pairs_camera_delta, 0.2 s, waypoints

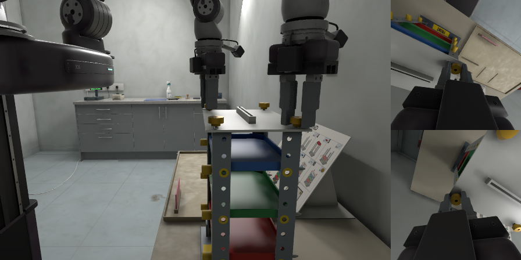R 173 -19 440, 2 98 21, -64 -15 75, 26. L 35 -67 664, 1 98 20, -29 -19 94, 25. Base. Camera 444, -1 -98 -20

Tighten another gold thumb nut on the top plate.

R: position x=+0 y=+0 z=-1 rotation rx=-0.8 ry=-36.5 rz=-7.7 grip=+8 | L: position x=+0 y=+0 z=+1 rotation rx=-0.3 ry=-36.9 rz=-7.4 grip=+9 | base forward=+0 left=+0 turn_left=+0.0
